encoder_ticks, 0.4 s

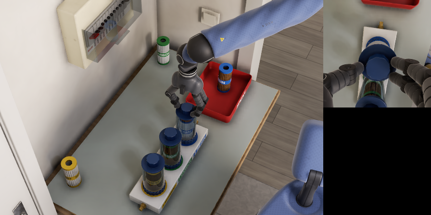R joints 143 20 -124 117 -57 38 -29, 630 -33 1086, 1 0 -100, -85 -53 -1, 46, tips 0 -35 177, 15 34 178, -15 34 178. Torso joints 560. Camera -287 648 2472, 54 -34 -77, -55 -84 -1
3678,2276,641,3377,1403,2481,1719,46,0,-35,177,15,34,178,-15,34,178,560

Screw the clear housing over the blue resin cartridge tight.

3712,2256,594,3382,1463,2492,1210,46,0,-36,177,15,33,178,-15,34,178,561
